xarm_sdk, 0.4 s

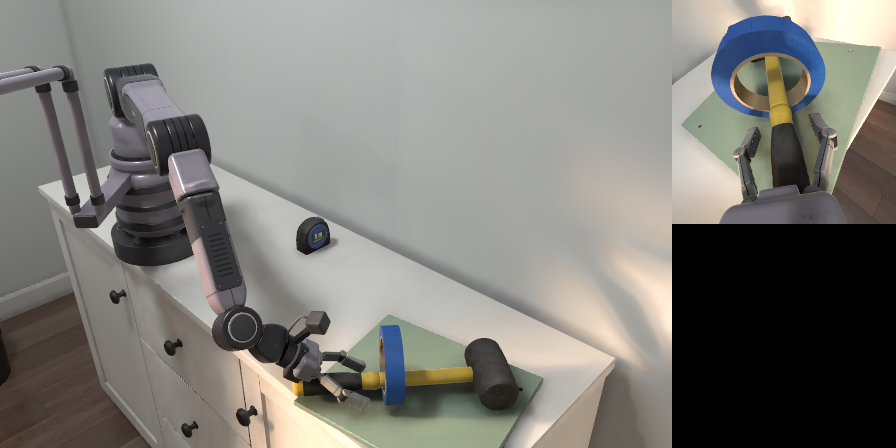R 437 -473 32, 84 6 -55, 7 -100 -1, 62. Camera 441 -1123 644, -4 88 -47, 100 3 -3
arm.set_servo_cartesian([436.6, -473.0, 31.6, -179.3, -56.9, 3.5])
arm.set_gripper_position(575)

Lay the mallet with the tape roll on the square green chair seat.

arm.set_servo_cartesian([426.4, -474.2, 63.4, -179.8, -56.0, 3.9])
arm.set_gripper_position(850)
